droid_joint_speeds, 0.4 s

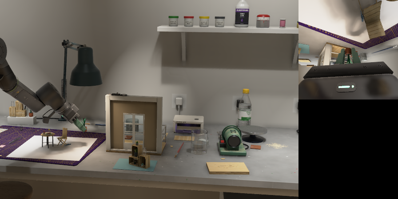R joints 7 31 93 -49 33 77, 627 -206 88, 44 -47 -76, 73 69 0, 21. Torso joints 237. Base. Camera -1122 -943 624, 95 23 -21, 24 -97 1

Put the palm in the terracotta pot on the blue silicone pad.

[0.37, -0.11, 0.37, -0.39, -0.21, 0.37, 0.82, 0.000, 0.000, 0.000, 0.000]
